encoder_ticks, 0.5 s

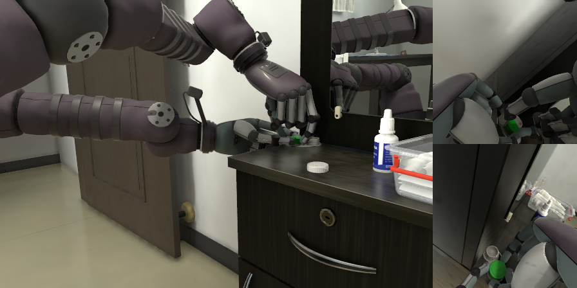R joints 15 53 35 58 -86 90 127, 773 -400 641, 25 -5 -97, -20 -98 0, 18, tips 15 18 139, 13 64 140, 7 38 66, -9 37 57, -23 35 52. L joints -19 90 52 38 -40 -1 55, 777 -394 633, 0 -99 -12, -100 0 0, 12, tips 17 -22 139, 15 -61 141, 7 -38 65, -9 -37 57, -23 -36 52. Torso joints 111. Camera 92 -680 789, 81 54 -21, 55 -84 -4
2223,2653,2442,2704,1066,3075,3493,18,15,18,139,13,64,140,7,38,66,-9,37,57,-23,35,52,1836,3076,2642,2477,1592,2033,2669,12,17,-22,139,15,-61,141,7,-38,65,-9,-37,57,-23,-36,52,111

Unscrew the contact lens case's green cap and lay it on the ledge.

2222,2656,2440,2699,1066,3077,3499,9,15,23,139,15,60,141,7,35,80,-9,32,70,-22,31,63,1835,3076,2641,2475,1593,2034,2669,0,18,-38,136,17,-45,135,7,-38,65,-9,-37,57,-23,-36,51,111
